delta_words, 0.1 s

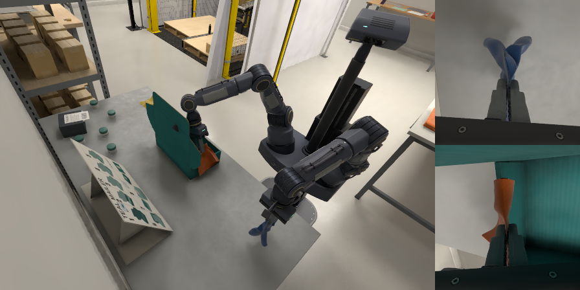R 2 757 748, 30 90 -33, -60 44 66, 3. L 267 753 414, 0 100 0, -67 0 74, 3. Base. Camera 885, 7 69 72, 99 -10 0

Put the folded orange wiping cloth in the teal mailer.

R left 11 down 11 away 14 tipnear 2 tipright 1 close 1 L right 0 close 3 B500500500
